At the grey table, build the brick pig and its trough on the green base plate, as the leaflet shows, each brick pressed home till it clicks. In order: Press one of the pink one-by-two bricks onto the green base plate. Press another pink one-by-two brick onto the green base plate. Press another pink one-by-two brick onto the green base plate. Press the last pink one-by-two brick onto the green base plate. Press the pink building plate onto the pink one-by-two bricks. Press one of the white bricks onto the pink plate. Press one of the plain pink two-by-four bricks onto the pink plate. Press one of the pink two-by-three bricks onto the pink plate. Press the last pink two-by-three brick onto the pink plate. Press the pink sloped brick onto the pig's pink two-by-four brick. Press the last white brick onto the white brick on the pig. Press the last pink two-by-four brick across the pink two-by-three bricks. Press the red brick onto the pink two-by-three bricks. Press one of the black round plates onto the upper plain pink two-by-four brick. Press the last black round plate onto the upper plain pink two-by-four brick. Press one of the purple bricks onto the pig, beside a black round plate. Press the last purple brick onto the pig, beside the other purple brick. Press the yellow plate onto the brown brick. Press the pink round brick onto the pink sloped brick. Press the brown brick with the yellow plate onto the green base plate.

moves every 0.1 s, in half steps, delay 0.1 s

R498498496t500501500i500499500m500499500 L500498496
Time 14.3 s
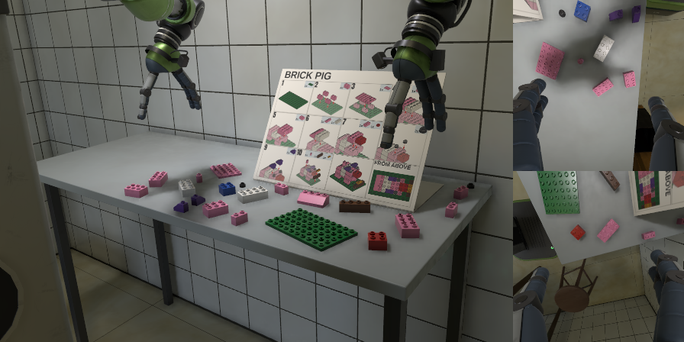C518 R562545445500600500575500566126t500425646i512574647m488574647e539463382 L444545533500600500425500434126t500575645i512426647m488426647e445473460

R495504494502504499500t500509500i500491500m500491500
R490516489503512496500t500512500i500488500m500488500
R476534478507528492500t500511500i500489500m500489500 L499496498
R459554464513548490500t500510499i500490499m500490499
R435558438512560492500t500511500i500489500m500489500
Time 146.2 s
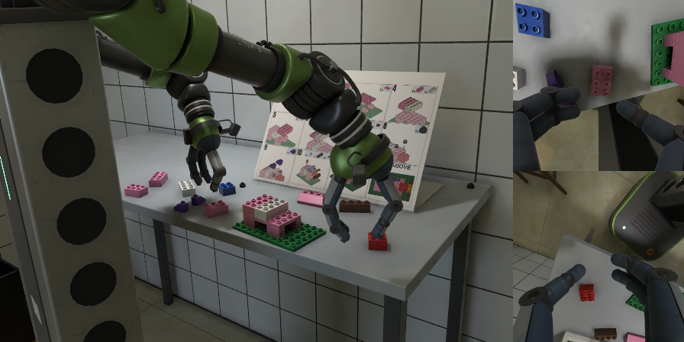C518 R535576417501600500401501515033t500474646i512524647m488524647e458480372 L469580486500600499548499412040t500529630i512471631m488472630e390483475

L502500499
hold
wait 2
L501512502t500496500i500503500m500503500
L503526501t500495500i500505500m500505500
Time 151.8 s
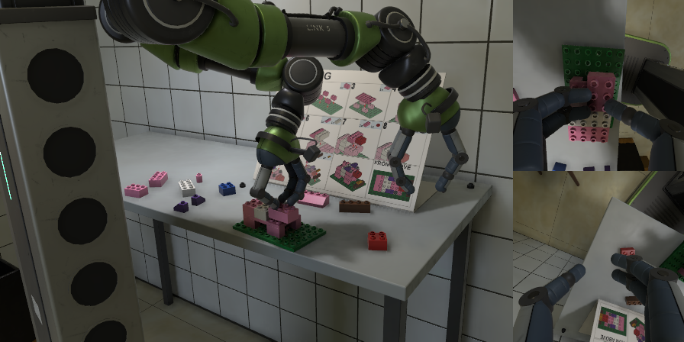C518 R563562429501600500401501515033t500474646i512524647m488524647e472489388 L506580454500600500428500430014t500515630i512484631m488484631e441492486

R496498502 L497498499
hold
hold
R497498499
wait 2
L494502501
L489502501499500503500
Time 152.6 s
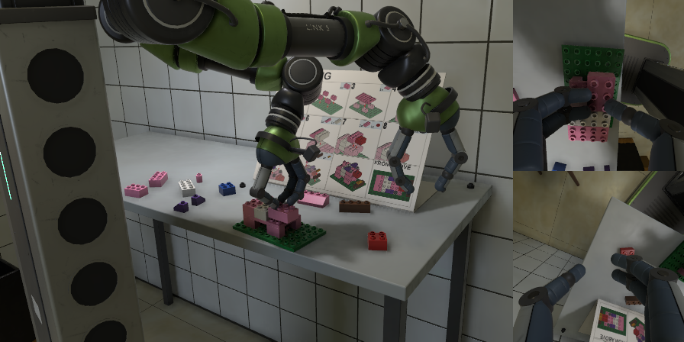C518 R563562429501600500401501515033t500474646i512524647m488524647e472489388 L506580454500600500428500430014t500515630i512484631m488484631e441492486

L489504501
L494504501
L496506500
hold
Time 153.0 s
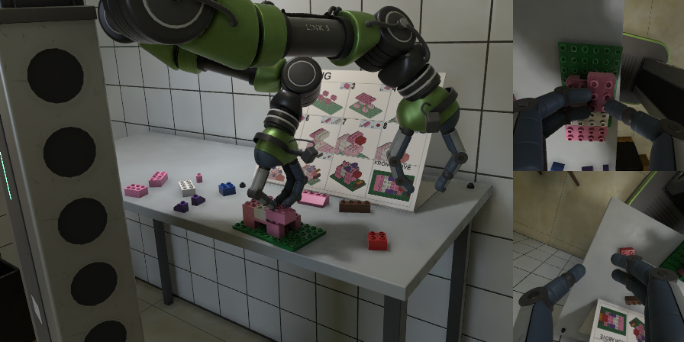C518 R563562429501600500401501515033t500474646i512524647m488524647e472489388 L505581454499600499428499430014t500515630i512484631m488484631e441492486

L498506501
L498508501
L500514500
L498520501t500490494i500509495
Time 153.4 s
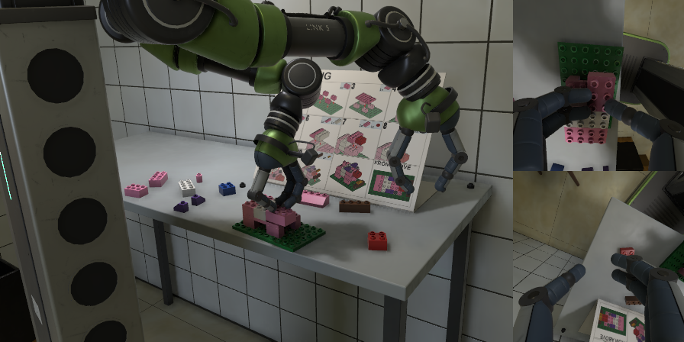C518 R563562429501600500401501515033t500474646i512524647m488524647e472489388 L505582454499600499428499430014t500516630i512484631m488484631e441491486

L498526501t500489494i500510495m500508497
L498526501t500488492i500511494m500509496
L497526499i500510496
hold
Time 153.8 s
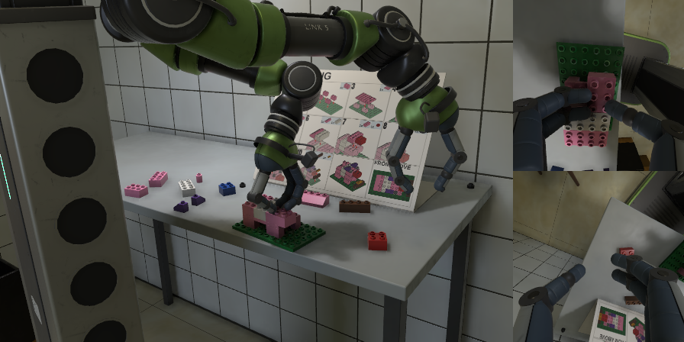C518 R562562429501600500401501515033t500474646i512524647m488524647e472489388 L505583454499600499428498431015t500516628i512484630m488484630e442491486

Lt500488495
L498522501
L498512501
L498502501
L498500501
L497500499
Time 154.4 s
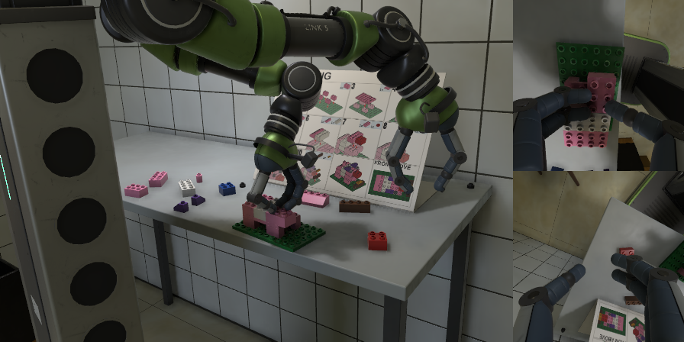C518 R562562429501600500401501515033t500474646i512524647m488524647e472489388 L505583454499600499428498431015t500516628i512484630m488484629e442491486

hold
hold
hold
L498500501t500494497i500505498m500505498
L500498500t500501500i500501500m500501500
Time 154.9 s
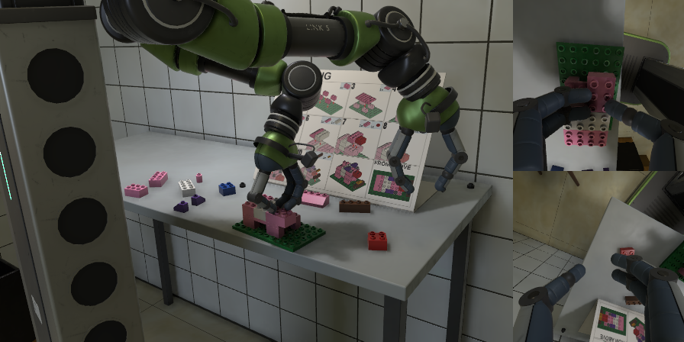C518 R563562429501600500401501515033t500474646i512524647m488524647e472489388 L504583454499600499428499431014t500516629i512484631m488484630e442491486

L500496500t500502500i500499500m500499500
L500492500t500503500i500497500m500497500
L497482499499500498500t500504500i500495500m500495500
L498470501t500510500i500489500m500489500
L503466505499498498500t500511500m500490500
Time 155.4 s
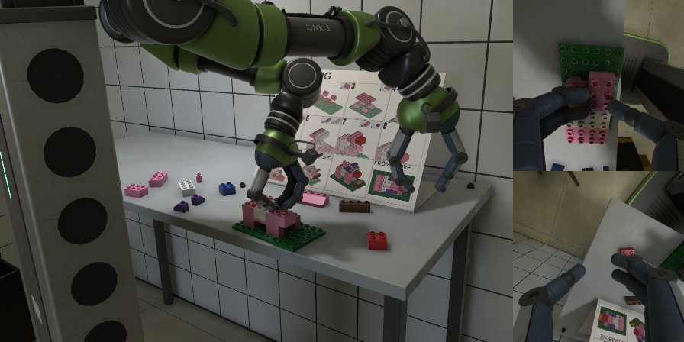C518 R563562429501600500401501515033t500474646i512524647m488524647e472489388 L505581454499600499428499430021t500519629i512481631m488481630e441492486

L514468516499494498500
L539482541498484496500
L566494571498472496500
L592504596497458495500
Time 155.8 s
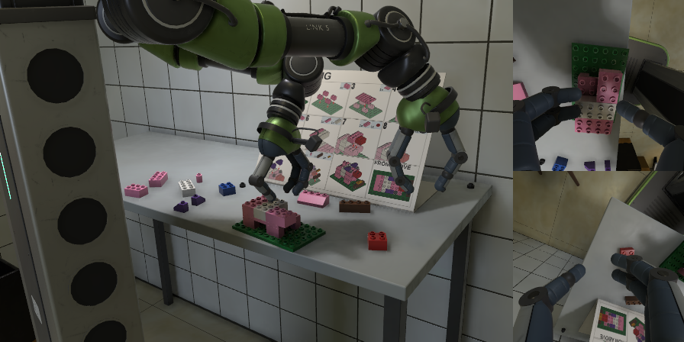C518 R563562429501600500401501515033t500474646i512524647m488524647e472489388 L508577458500600498432499427040t500529629i512472631m488472630e440492487

L600508614497448495500
L588506631497436495500
L565498644497424495500
L522488651496416497500
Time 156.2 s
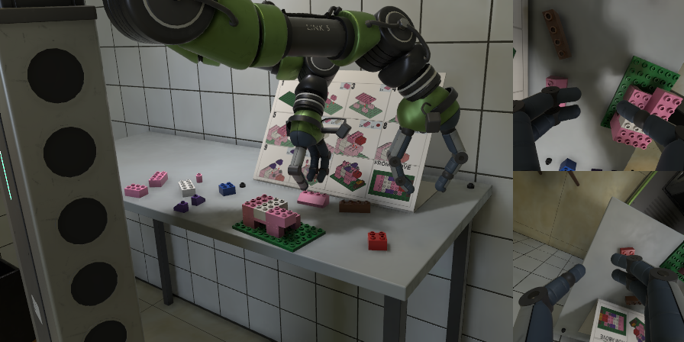C518 R563562429501600500401501515033t500474646i512524647m488524647e472489388 L523578476503600497456499410040t500529629i512472631m488472630e448490489

L478478650496410497500
L433470640495408498500
L407464626495406498500
L392460613495406498500
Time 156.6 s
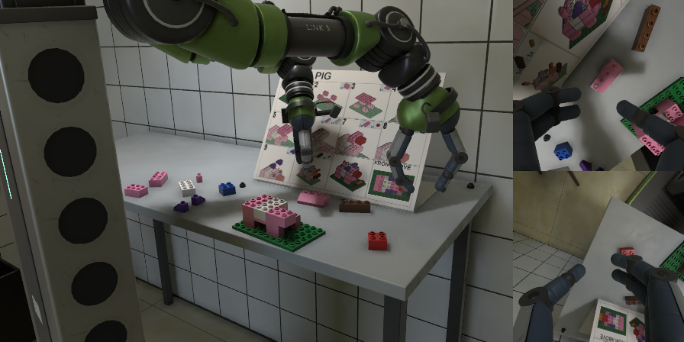C518 R563562429501600500401501515033t500474646i512524647m488524647e472489388 L520575500506600496503496400040t500529629i512472631m488472630e441491493

L388460606495406498500
L390460600493406499500
L392462595494404501500
L396464593492404502500
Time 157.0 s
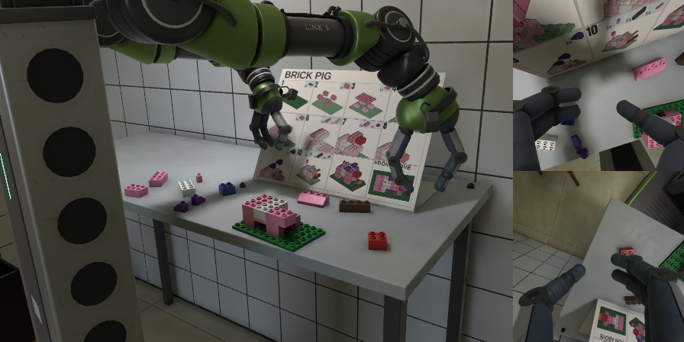C518 R562562429501600500401501515033t500474646i512524647m488524647e472489388 L503568517509599496553491415040t500529629i512472631m488472630e423492486

L397464591493404503500
L398464590493404503500
L398464590493404503500
L400466589493404503500
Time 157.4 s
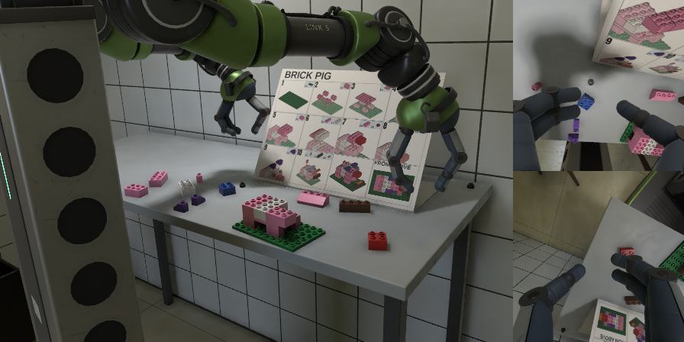C518 R562562429501600500401501515033t500474646i512524647m488524647e472489388 L487563532510599496588489454040t500529629i512472631m488472630e417491475

L398464590494404505500
L398464592494404505500
L395462596494404505500
L390462600494408505500
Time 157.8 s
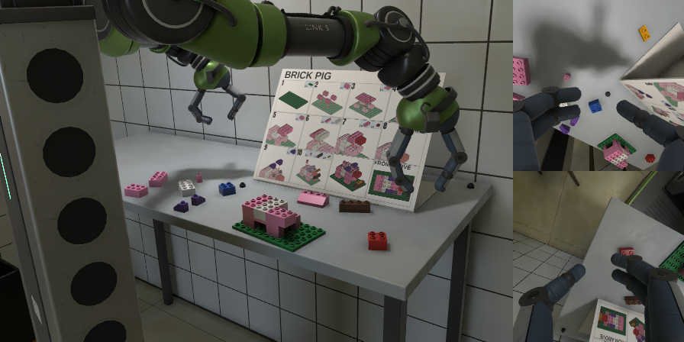C518 R562562429501600500401501515033t500474646i512524647m488524647e472489388 L470557547511599496599489506040t500529629i512472631m488472630e420490468

L385460603494414507500
L378462602494424507500
L372472589496434506500
L366496545497442508500
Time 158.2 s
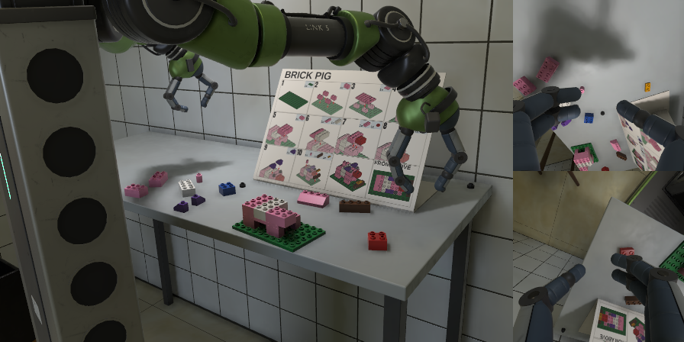C518 R562562429501600500401501515033t500474646i512524647m488524647e472489388 L452551563510599497586493550040t500529629i512472631m488472630e426490469

L372524492499450507500
L393552433499462507500
L423568393502472508500
L447578368502480508500
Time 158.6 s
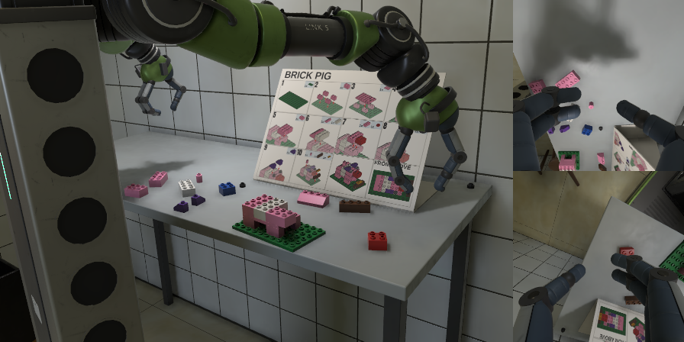C518 R562562429501600500401501515033t500474646i512524647m488524647e472489388 L433555562508600498570495571040t500529629i512472631m488472630e431490468

L458582359502482508500
L461582357502480508500
L465582360502478508500
L468576371501474506500
